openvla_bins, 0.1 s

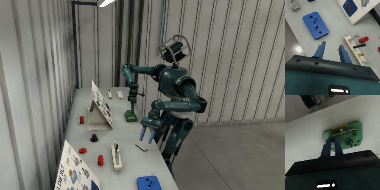R -85 120 1812, -5 94 34, 15 34 -93, 14. L 17 248 1165, -34 90 -26, -88 -20 44, 44. Base. Camera 817, 6 -94 -35

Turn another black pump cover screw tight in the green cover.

128 128 128 130 90 114 32 128 128 128 128 128 128 102 128 128 128
